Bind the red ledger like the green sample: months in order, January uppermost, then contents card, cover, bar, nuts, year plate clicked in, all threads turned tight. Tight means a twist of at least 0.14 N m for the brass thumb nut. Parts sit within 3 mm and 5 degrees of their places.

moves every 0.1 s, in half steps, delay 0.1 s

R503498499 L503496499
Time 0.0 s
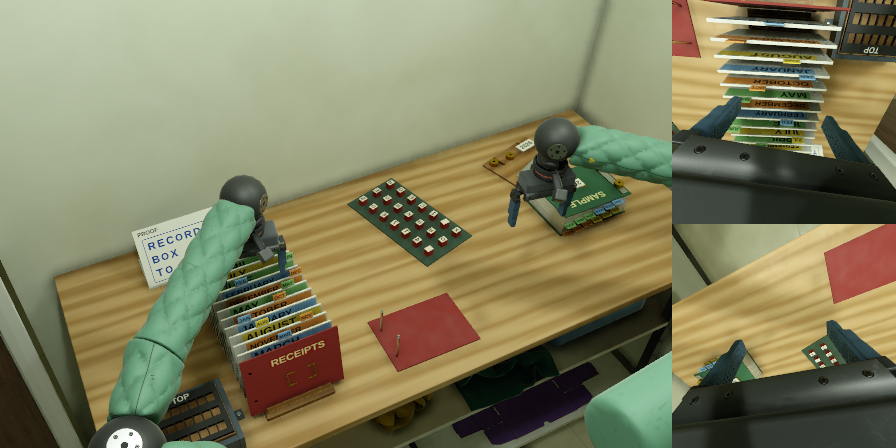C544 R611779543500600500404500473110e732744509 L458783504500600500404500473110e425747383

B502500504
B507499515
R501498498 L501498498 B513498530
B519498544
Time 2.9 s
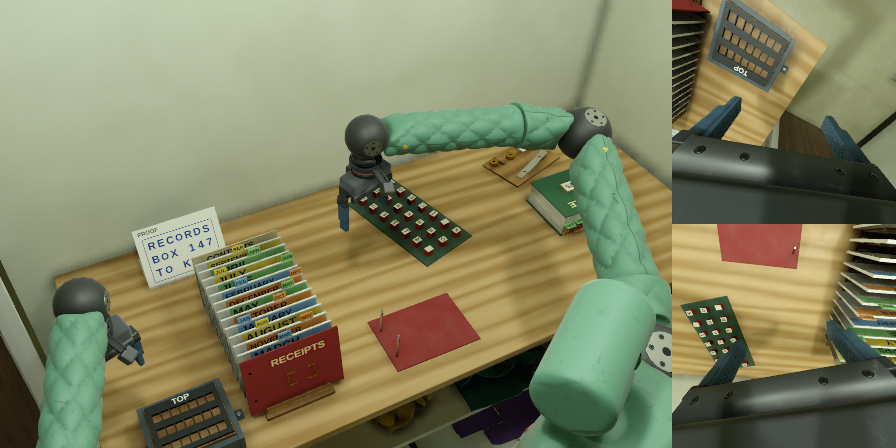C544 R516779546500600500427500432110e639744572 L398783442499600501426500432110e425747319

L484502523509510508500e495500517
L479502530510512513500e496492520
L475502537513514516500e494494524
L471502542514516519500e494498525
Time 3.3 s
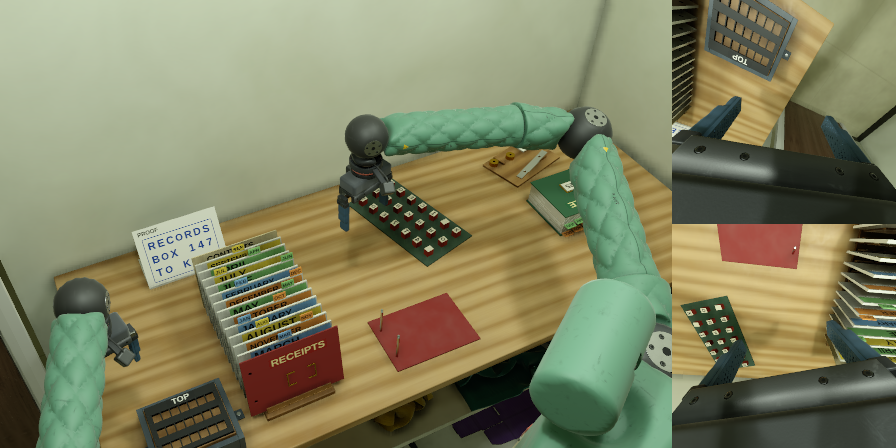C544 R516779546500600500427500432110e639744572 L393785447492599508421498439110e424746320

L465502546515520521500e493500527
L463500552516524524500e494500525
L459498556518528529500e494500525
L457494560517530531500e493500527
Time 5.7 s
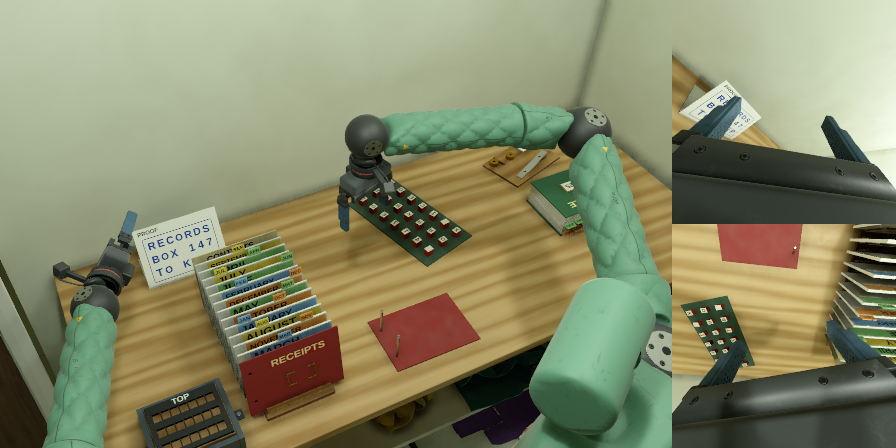C544 R516779546500600500427500432110e639743572 L391770523508508599559419502110e420746347

L538536492506544542500
L539540486507546540500
L537544479506546537500e496516546
L532544475505544535500e497510547
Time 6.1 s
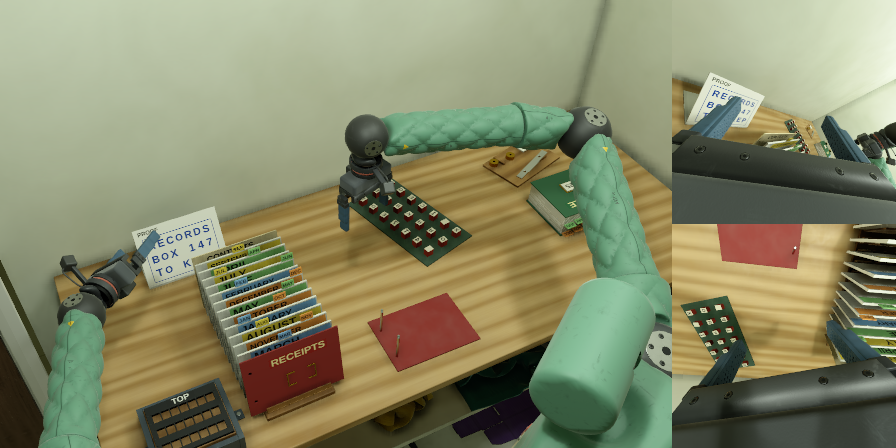C544 R516779546500600500427500432110e639743572 L398779521536510593577441476110e419748352

L531548468506544533500e496518544
L528548464505542528500e496520544
L525546461505540524500e497518542
L520544458503538523500e497518542
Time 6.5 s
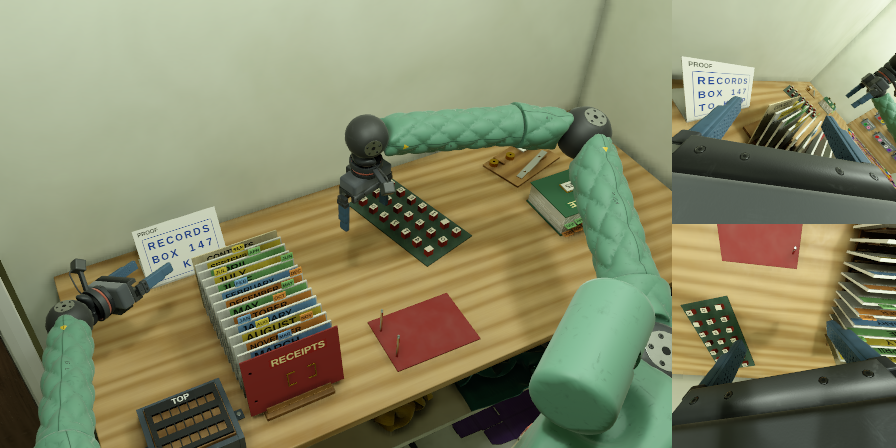C544 R516779546500600500427500432110e639743572 L404789514560517578577460449110e419750357

L517544455502536520500e497516542
L514540456503536519500
L512534457503532514500
L511532459501530513500
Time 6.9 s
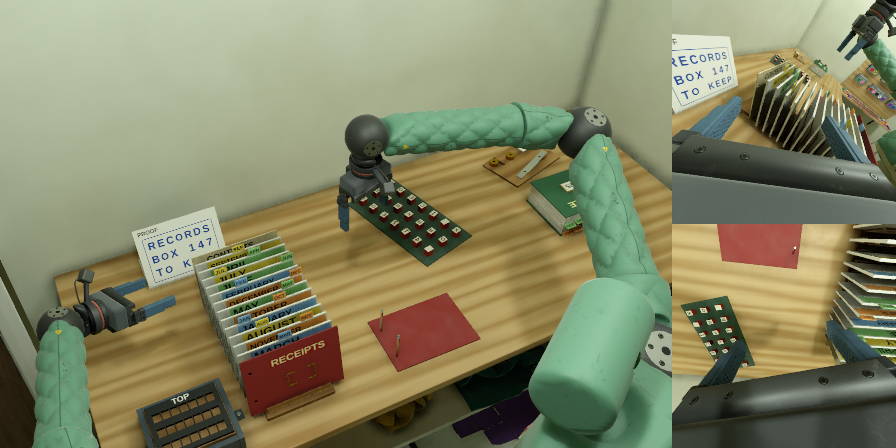C544 R516779546500600500427500432110e639743572 L407799505576525560565473429110e418752361

L506528459502528512500
L505524463501526509500
L503522467499522506500e501510538
L504516471499518506500
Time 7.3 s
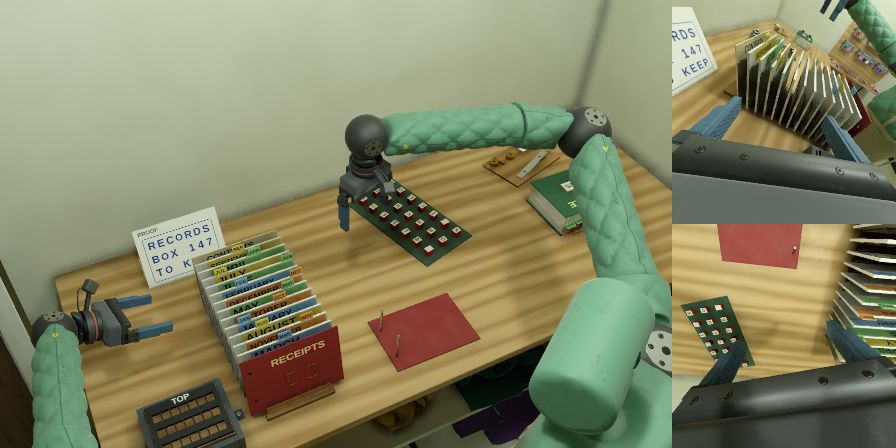C544 R516779546500600500427500432110e639743572 L407806497584530545552477418110e418754363

L504512476500516504500
L502508479500512504500
L502506486499510502500
L502502490499506502500
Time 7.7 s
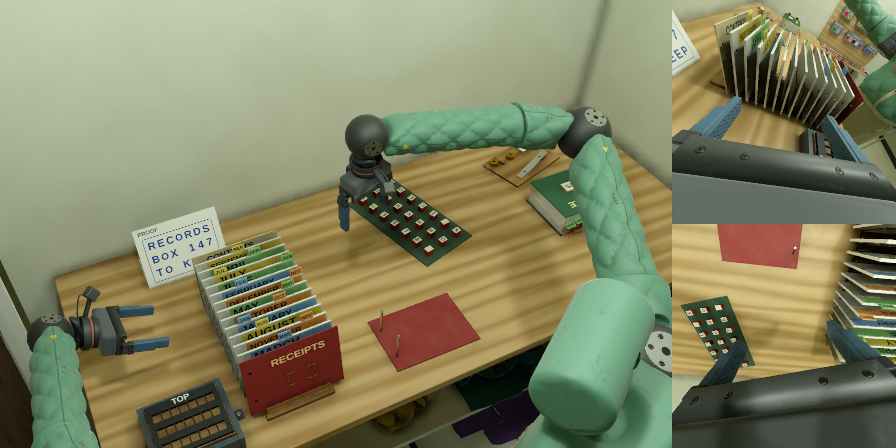C544 R516779546500600500427500432110e639744572 L407809492587533536544479413110e418754365

hold
L503496497
hold
hold
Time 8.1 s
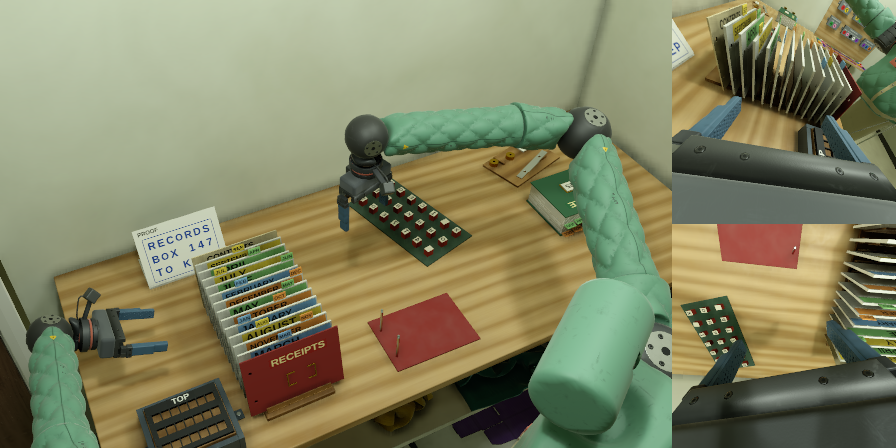C544 R516779546500600500427500432110e639744572 L407810491588534534543479412110e418754364

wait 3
L504494500
L506492501
hold
hold
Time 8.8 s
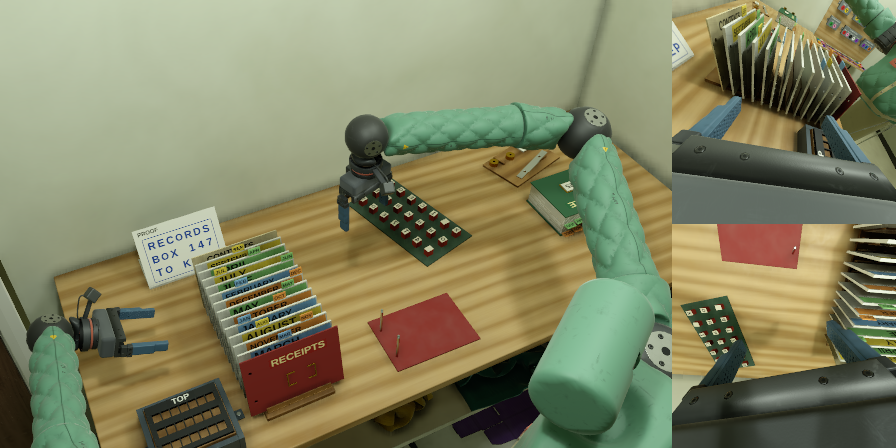C544 R516779546500600500427500432110e639744572 L408809491588534534543479412110e418754364

hold
L510500502500500500460
L518502503500500500460
L527504507500500500460
L532506511500500500460
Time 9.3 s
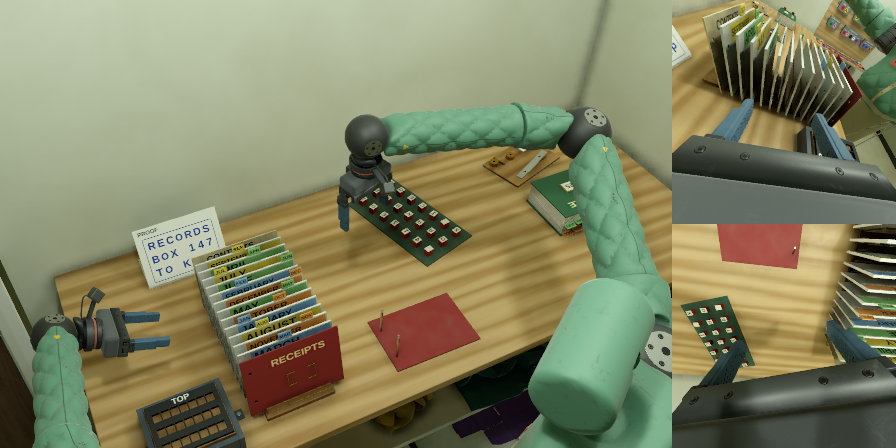C544 R516779546500600500427500432110e639744572 L411810492588533534542479412070e418754364

L541510515500500500460e501508524
L547512518500500500466e501508524
L549512517e501508524
L544512514e501510524
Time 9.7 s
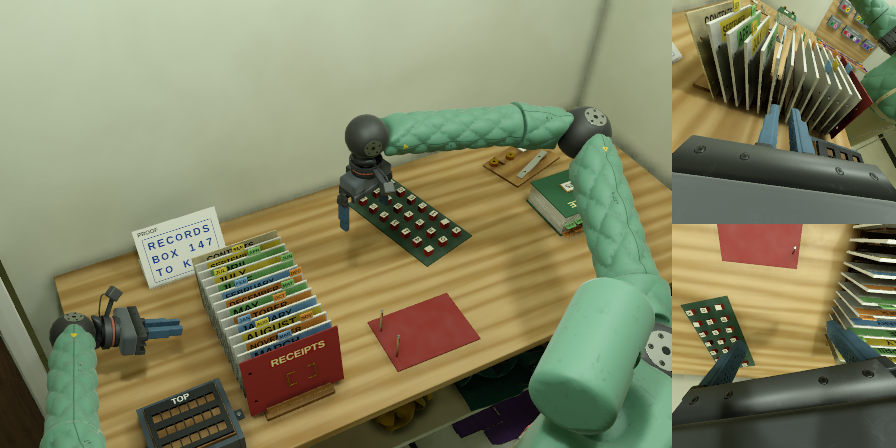C544 R516779546500600500427500432110e639743572 L419813496588533534542479412015e418754365

L538508512
L532506511
L525504508
L519502506
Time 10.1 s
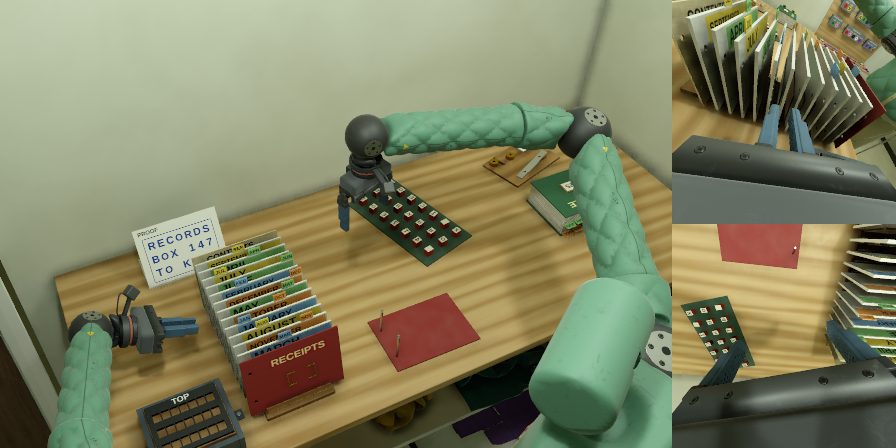C544 R516779546500600500427500432110e639743572 L426815498588533534542479412015e418755365

hold
L504498500
hold
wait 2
L523504508
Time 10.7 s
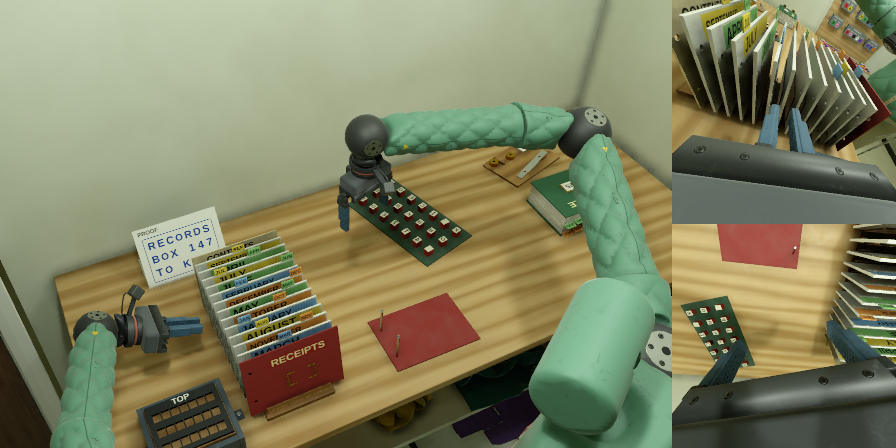C544 R516779546500600500427500432110e639743572 L427816499588533534542479412015e418755366

L542512514e501508529
L551516517
L549514517
L541512515
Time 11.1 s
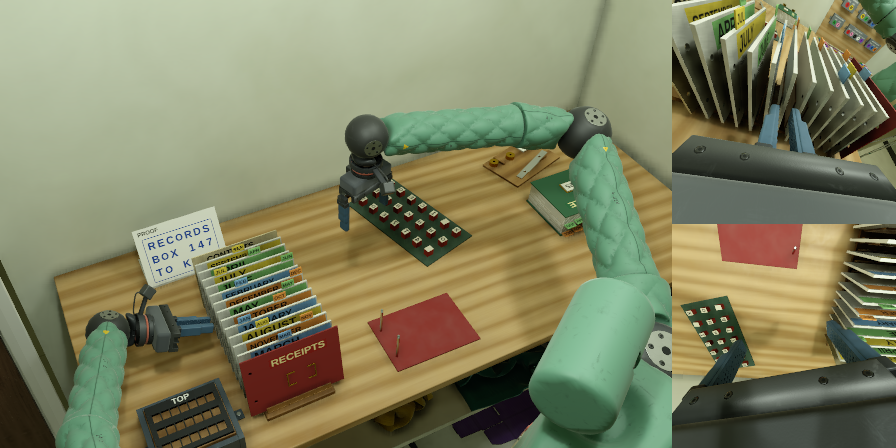C544 R516779546500600500427500432110e639743572 L435819501588533534542479412015e418755367

L527506509
L516500504
L510498502
hold
